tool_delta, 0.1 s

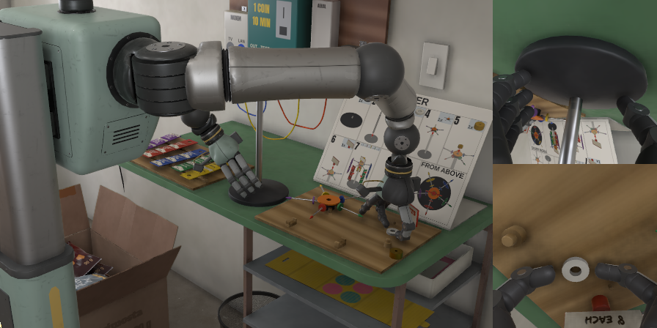R 341 672 1260, 0 100 0, -32 0 95, 39, tips 0 -29 129, 23 103 129, 0 28 130, -23 102 130. L 12 645 1493, 61 79 -8, -1 10 99, 95, tips 0 57 145, 23 -56 146, 0 -55 147, -23 -55 147. Base. Camera 682, 0 37 93, 100 0 0

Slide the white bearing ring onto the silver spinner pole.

R500500503500500500501t500500500i500501500m500500500r500500499 L507500504503501498499t500499501i500500501m500500500r500500500 B500500500
